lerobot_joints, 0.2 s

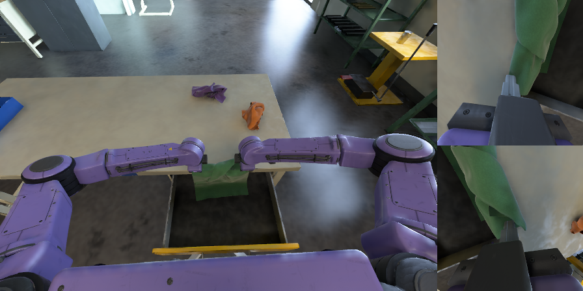R joints 84 42 71 113 -101 -79 15, 478 -129 836, 32 -1 -95, 95 -3 32, 0. L joints 72 33 84 107 -101 -90 15, 483 67 836, 32 -1 -95, -95 3 -32, 0. Torso joints 770. Base. Head -3 54. Camera 117 -4 1476, 59 -3 -81, -5 -100 0
{"right_j1.pos": 83.5, "right_j2.pos": 42.4, "right_j3.pos": 71.0, "right_j4.pos": 112.9, "right_j5.pos": -100.9, "right_j6.pos": -79.0, "right_j7.pos": 14.7, "right_grip.pos": 0, "left_j1.pos": 71.9, "left_j2.pos": 33.1, "left_j3.pos": 84.1, "left_j4.pos": 106.8, "left_j5.pos": -101.2, "left_j6.pos": -89.8, "left_j7.pos": 14.9, "left_grip.pos": 0, "t1.pos": 770.0, "forward.pos": 0.0, "left.pos": 0.0, "turn_left.pos": 0.0, "pan.pos": -3.0, "tilt.pos": 54.3}

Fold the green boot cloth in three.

{"right_j1.pos": 83.0, "right_j2.pos": 39.9, "right_j3.pos": 71.5, "right_j4.pos": 106.0, "right_j5.pos": -99.2, "right_j6.pos": -76.3, "right_j7.pos": 9.5, "right_grip.pos": 4, "left_j1.pos": 71.9, "left_j2.pos": 30.9, "left_j3.pos": 84.6, "left_j4.pos": 99.9, "left_j5.pos": -100.5, "left_j6.pos": -86.8, "left_j7.pos": 9.6, "left_grip.pos": 0, "t1.pos": 769.1, "forward.pos": -0.1, "left.pos": 0.0, "turn_left.pos": 0.0, "pan.pos": -3.1, "tilt.pos": 54.4}
